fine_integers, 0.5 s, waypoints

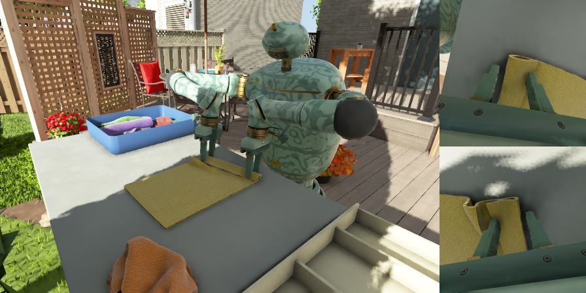R 466 -86 824, 9 2 -100, -95 -31 -10, 41. L 417 104 824, 10 3 -99, 97 24 10, 42. Base. Camera 975 620 1232, -58 -72 -39, -78 62 1
46637,-8600,82360,-24821,18080,-1036,4066,41724,10414,82358,18948,24227,1288,4218,0,0,0

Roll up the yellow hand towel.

46936,-8495,81601,-24462,17886,-1664,2295,42115,10486,81504,18800,23889,1898,2374,-4,-12,0
